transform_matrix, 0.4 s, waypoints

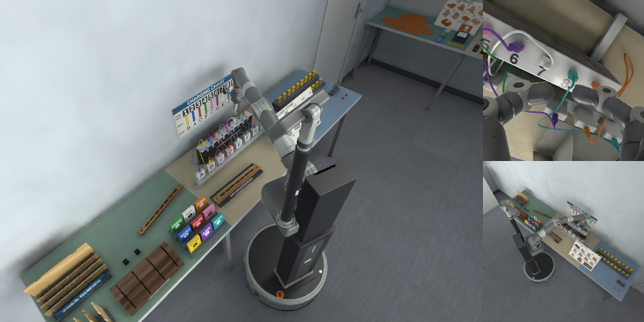R 820 -26 207, 4 4 -100, 73 -68 0, 20, tips 0 -23 159, 30 123 159, 0 20 160, -30 123 158. Base. Camera -527 623 1442, 58 -29 -76, -45 -89 0
matrix: 0.684 0.729 0.036 0.820 0.727 -0.685 0.043 -0.026 0.056 -0.004 -0.998 0.207; gripper: 0.020; thumb: 0.000 -0.023 0.159; index: 0.030 0.123 0.159; middle: 0.000 0.020 0.160; ring: -0.030 0.123 0.158
base: 0.000 0.000 0.000

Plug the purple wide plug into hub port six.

matrix: 0.624 0.781 0.028 0.779 0.780 -0.624 0.047 0.078 0.054 -0.007 -0.999 0.212; gripper: 0.018; thumb: 0.000 -0.022 0.158; index: 0.030 0.125 0.156; middle: 0.000 0.019 0.160; ring: -0.030 0.125 0.158
